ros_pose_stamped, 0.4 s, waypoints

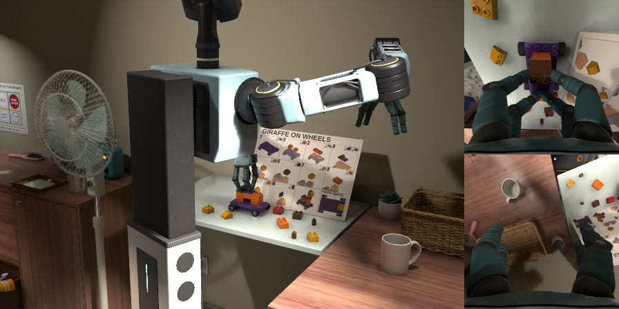R 490 -258 388, 0 0 -100, 0 100 0, 112, tips 19 -66 131, 19 66 131, -19 66 131, -19 -66 131. L 402 235 91, 1 -11 -99, 95 30 -3, 24, tips 19 18 130, 19 -22 131, -19 -5 130, -19 5 131. Base. Camera -842 -1188 721, 61 75 -26, 77 -64 0
right_pose: {position: {x: 0.4900, y: -0.2576, z: 0.3876}, orientation: {x: 0.000, y: -1.000, z: -0.001, w: 0.000}}
right_gripper: {position: 0.1117}
right_thumb: {thumb_x: 0.0186, thumb_y: -0.0658, thumb_z: 0.1312}
right_index: {index_x: 0.0186, index_y: 0.0657, index_z: 0.1312}
right_middle: {middle_x: -0.0186, middle_y: 0.0657, middle_z: 0.1312}
right_ring: {ring_x: -0.0186, ring_y: -0.0657, ring_z: 0.1312}
left_pose: {position: {x: 0.4015, y: 0.2354, z: 0.0906}, orientation: {x: 0.588, y: 0.807, z: -0.043, w: 0.038}}
left_gripper: {position: 0.0244}
left_thumb: {thumb_x: 0.0188, thumb_y: 0.0184, thumb_z: 0.1295}
left_index: {index_x: 0.0186, index_y: -0.0222, index_z: 0.1306}
left_middle: {middle_x: -0.0186, middle_y: -0.0046, middle_z: 0.1302}
left_ring: {ring_x: -0.0186, ring_y: 0.0047, ring_z: 0.1305}
base: {forward: 0.0000, left: 0.0000, turn_left: 0.000}

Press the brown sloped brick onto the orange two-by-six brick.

right_pose: {position: {x: 0.4915, y: -0.2559, z: 0.3876}, orientation: {x: 0.000, y: -1.000, z: 0.000, w: 0.000}}
left_pose: {position: {x: 0.4014, y: 0.2363, z: 0.0901}, orientation: {x: 0.588, y: 0.807, z: -0.048, w: 0.038}}
left_gripper: {position: 0.0099}
left_thumb: {thumb_x: 0.0187, thumb_y: -0.0058, thumb_z: 0.1180}
left_index: {index_x: 0.0186, index_y: 0.0184, index_z: 0.1072}
left_middle: {middle_x: -0.0186, middle_y: 0.0298, middle_z: 0.1026}
left_ring: {ring_x: -0.0186, ring_y: -0.0305, ring_z: 0.1019}
base: {forward: 0.0002, left: 0.0000, turn_left: 0.000}
